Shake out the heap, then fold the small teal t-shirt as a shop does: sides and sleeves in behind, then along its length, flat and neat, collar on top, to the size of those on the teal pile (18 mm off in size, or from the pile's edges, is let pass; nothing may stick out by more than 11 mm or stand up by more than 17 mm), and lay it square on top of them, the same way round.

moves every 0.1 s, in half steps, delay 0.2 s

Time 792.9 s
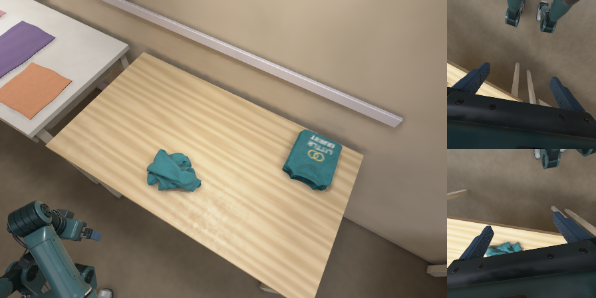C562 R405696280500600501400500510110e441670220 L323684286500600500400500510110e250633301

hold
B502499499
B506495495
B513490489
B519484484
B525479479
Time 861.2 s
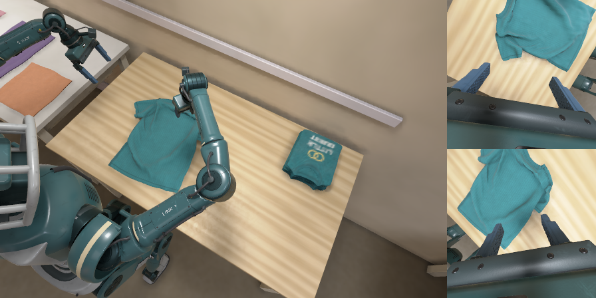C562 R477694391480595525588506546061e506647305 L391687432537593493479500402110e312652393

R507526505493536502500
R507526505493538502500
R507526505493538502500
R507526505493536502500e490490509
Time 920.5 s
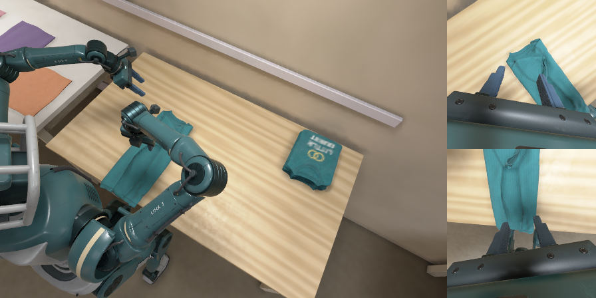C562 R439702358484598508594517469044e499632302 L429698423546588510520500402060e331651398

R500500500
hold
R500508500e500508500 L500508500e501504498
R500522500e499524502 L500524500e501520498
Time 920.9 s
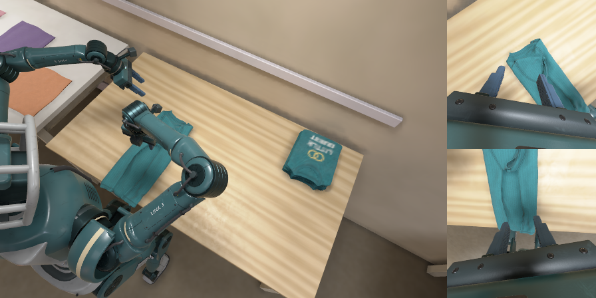C562 R439702359484598508594517469044e499632302 L429699423546588510520500402060e331651398

R500540500e499538502 L500540500e500536500
R500550500e499544502 L500550500e500546500
R500554500e501548504 L500552500e499548502
R500546500e499544502 L500546500e500544500
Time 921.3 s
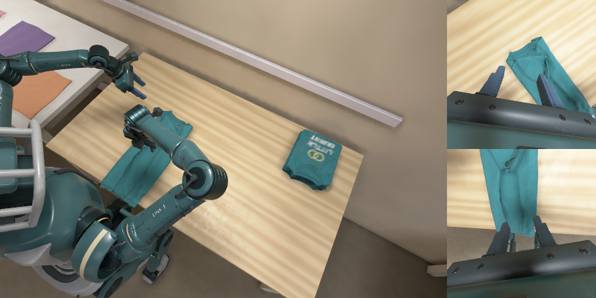C562 R439710359484598508594517469044e499639302 L429706423546588510520500402060e331657398

R500542500e500542500 L500542500e500542500
R500540500e500542500 L500540500e500542500
R500534500e498538499 L500534500e500538500
R500520500e498530495 L500520500e501528498
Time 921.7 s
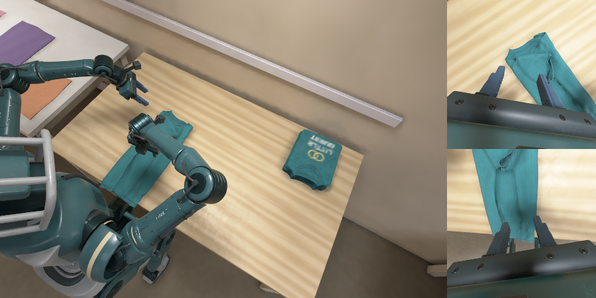C562 R439720359484598508594517469044e500648303 L429716423546588510520500402060e331667398

hold
hold
hold
hold
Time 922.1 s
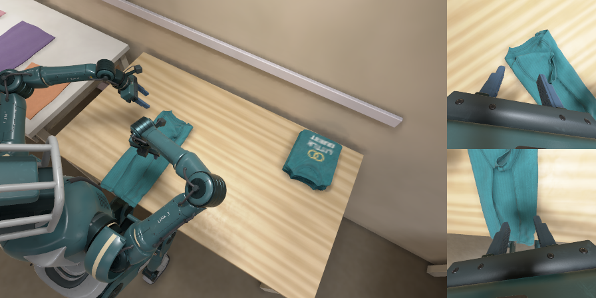C562 R439722359484598508594517469044e499652302 L429718423546588510520500402060e331670397

hold
R509504512499510502503 L501506503493488502486
R517508525497520503500 L502510507486474504500
R521508531497526503500 L501512509483468505500
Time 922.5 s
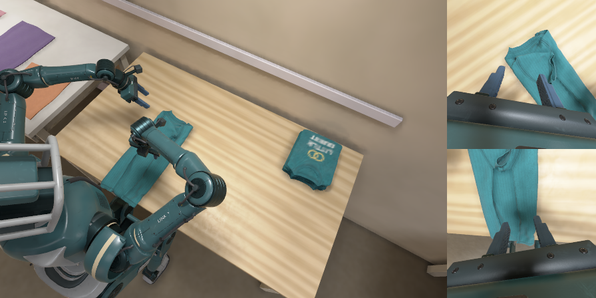C562 R440722359484598508593518467047e499652302 L429719423545589510523499403056e332670398

R520508528499526504500 L501512509484468503500
R520508528499524504500 L502508507484468503500
R520508528499524504500 L502510507484468503500
R520508528497524503500 L501510509484468503500
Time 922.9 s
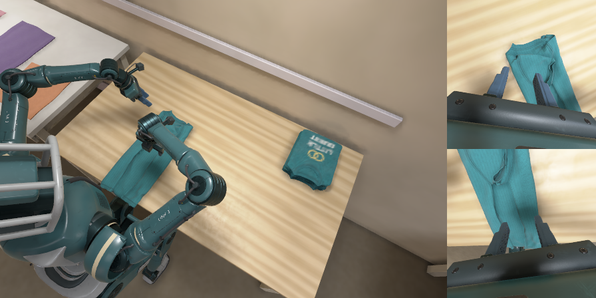C562 R444724366483598509585519450047e499654304 L429721425541591509546488412046e335670398

R520508528498524506500 L502512507484468503500
R520508528498524506500 L502510507484466503500
R520508528499526504500 L502510507484466503500
R520508528497524503500 L501510509486466504500
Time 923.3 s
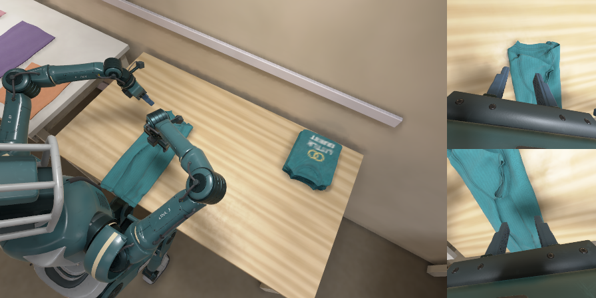C562 R448726372481598510573521435047e500655306 L429723427537593508566479428046e338670398

R520508528497524503500 L502512507486468504500
R520508528498524506500 L504510508484468503500
R520506528498524506500 L502510507484468503500
R520506528496524505500 L502510507484466503500
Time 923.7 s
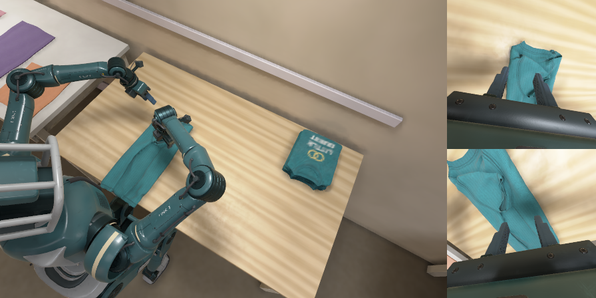C562 R453727378480597511560521423047e499657308 L430726428533594506582474449046e342670398

R520508528497524503500 L502510507487466502500
R520508528499524504500e493502513 L504508508487466502500e513494498
R520508528498524506500e493502513 L502508507485466501500
R518508528496524505500 L502508507485466501500
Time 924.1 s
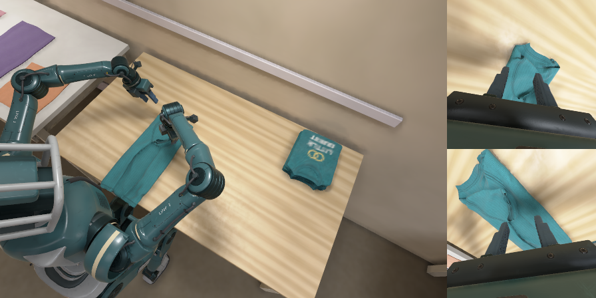C562 R457729384479597513544521413047e498658311 L430728430531595503592471474046e345670398

R520508528496524505500 L502512507484466503500
R519506530496524505500 L504510508484466503500
R520506528498524506500 L504510508485466501500
R518508528496522505500 L502510507487466502500
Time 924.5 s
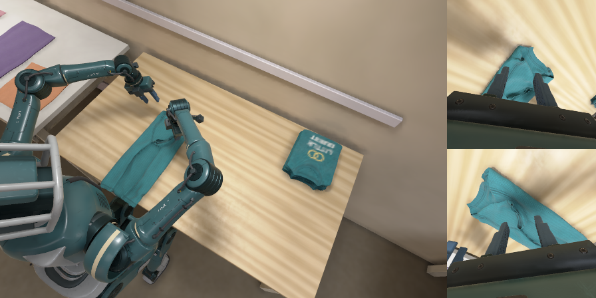C562 R461731390478597514527519406047e497660314 L431730431529596500596471502046e348671398

R518508528496524505500 L502510507487466502500
R520508528496524505500 L504510508485466501500
R520508528496524505500 L504508508485466501500
R520508528496524505500 L504508506485466501500
